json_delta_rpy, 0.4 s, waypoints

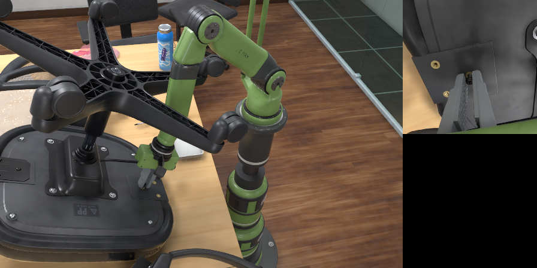R 399 153 91, 43 13 -89, 89 11 45, 10. Camera 390 830 957, -16 -70 -70, -98 20 3

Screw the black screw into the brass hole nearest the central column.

{"arm": {"position": {"x": -0.4, "y": 0.4, "z": 0.3}, "rotation": {"roll": 17.1, "pitch": 13.8, "yaw": -42.9}, "grip": 0.00}}
